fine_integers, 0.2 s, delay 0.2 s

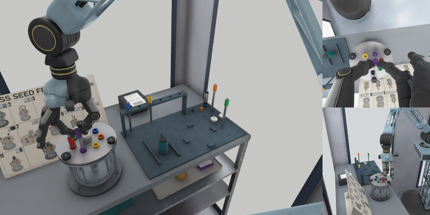R 528 457 265, -3 5 -100, -17 98 6, 11, tips 0 -20 175, 30 94 176, 0 15 178, -30 95 176. Camera 2 285 690, 81 -12 -58, -16 -99 -1
52780,45678,26492,2747,-31040,-879,1150,0,-2000,17500,3034,9428,17624,0,1480,17767,-3034,9462,17622

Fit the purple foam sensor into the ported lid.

52762,45706,23936,2747,-31040,-874,18,0,-712,16973,3034,9425,17622,0,-544,16820,-3034,9497,17598
